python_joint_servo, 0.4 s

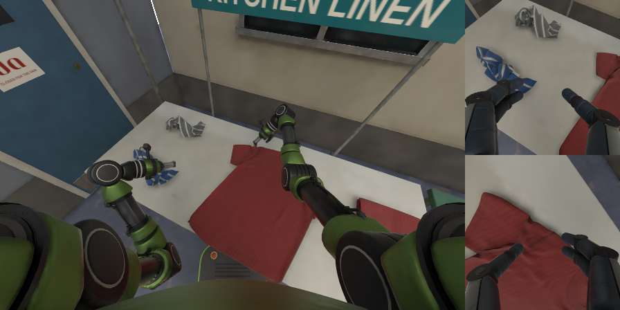R joints 3 42 55 41 -108 61, 707 -173 866, 18 10 -98, 51 -86 0, 60, tips 0 -39 146, 12 38 147, -12 38 146. L joints 32 -2 140 61 -113 82, 463 299 1020, 64 -1 -77, -1 -100 0, 60, tips 0 40 145, 12 -38 146, -12 -38 147. Torso joints 598. Base. Head 0 55. Camera 106 0 1592, 57 0 -82, 0 -100 0
right.servo_j([0.059, 0.727, 0.958, 0.711, -1.888, 1.060])
right.gripper.move(0.060)
right.move_thumb(0.000, -0.039, 0.146)
right.move_index(0.012, 0.038, 0.147)
right.move_middle(-0.012, 0.038, 0.146)
left.servo_j([0.562, -0.035, 2.446, 1.071, -1.976, 1.424])
left.gripper.move(0.060)
left.move_thumb(0.000, 0.040, 0.145)
left.move_index(0.012, -0.038, 0.146)
left.move_middle(-0.012, -0.038, 0.147)
torso.move(0.598)
base.move(0.000, 0.000, 0.000)
head.move(0.000, 0.960)

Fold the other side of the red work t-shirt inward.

right.servo_j([0.059, 0.752, 0.860, 0.698, -1.833, 1.012])
right.move_middle(-0.012, 0.038, 0.147)
head.move(-0.001, 0.957)
